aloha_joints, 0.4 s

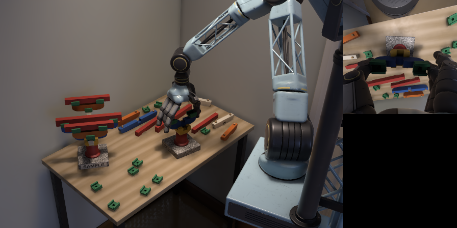R joints 69 39 55 121 -45 46 -44, 541 -231 155, -4 2 -100, 52 86 0, 127, tips 0 -77 177, 30 94 176, 0 73 179, -30 95 176. Torso joints 469. Camera -102 1186 1226, 36 -74 -56, -89 -45 1
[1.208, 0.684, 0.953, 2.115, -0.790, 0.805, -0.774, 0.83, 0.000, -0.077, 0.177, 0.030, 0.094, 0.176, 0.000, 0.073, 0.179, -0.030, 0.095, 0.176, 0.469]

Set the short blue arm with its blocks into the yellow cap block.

[1.212, 0.679, 0.955, 2.137, -0.827, 0.775, -0.743, 0.73, 0.000, -0.051, 0.179, 0.030, 0.094, 0.177, 0.000, 0.036, 0.179, -0.030, 0.096, 0.176, 0.469]
